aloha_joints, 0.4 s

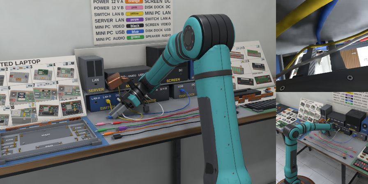R joints 9 10 109 57 80 -119, 709 85 15, 1 83 -55, -100 1 0, 25. Camera -426 499 415, 88 -42 -24, -44 -90 -4
[0.154, 0.176, 1.898, 0.990, 1.405, -2.076, 0.22]

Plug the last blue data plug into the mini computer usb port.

[0.152, 0.177, 1.895, 0.983, 1.405, -2.066, 0.00]
